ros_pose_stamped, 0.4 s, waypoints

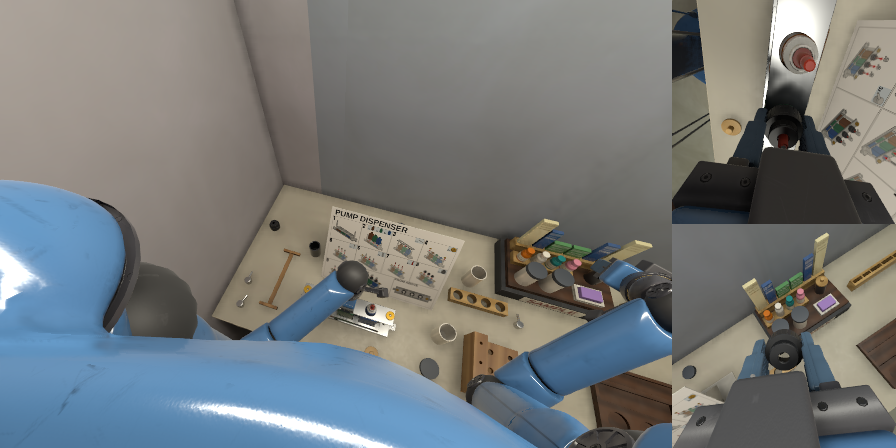R 470 -484 1224, 64 -30 -71, -42 -91 0, 41. L 314 51 942, 0 0 -100, 100 -1 0, 41. Base. Head 18 58. Camera 96 21 1753, 50 16 -85, 31 -95 0
right_pose: {position: {x: 0.4699, y: -0.4841, z: 1.2241}, orientation: {x: 0.904, y: -0.199, z: 0.370, w: 0.083}}
right_gripper: {position: 0.0411}
left_pose: {position: {x: 0.3142, y: 0.0510, z: 0.9422}, orientation: {x: -0.711, y: -0.703, z: -0.001, w: 0.000}}
left_gripper: {position: 0.0409}
base: {forward: 0.0000, left: 0.0000, turn_left: 0.000}
head: {pan: 0.310, tilt: 1.017}

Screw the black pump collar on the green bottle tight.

right_gripper: {position: 0.0333}
left_pose: {position: {x: 0.3143, y: 0.0509, z: 0.9419}, orientation: {x: -0.950, y: -0.314, z: -0.002, w: 0.000}}
left_gripper: {position: 0.0355}
head: {pan: 0.308, tilt: 1.017}
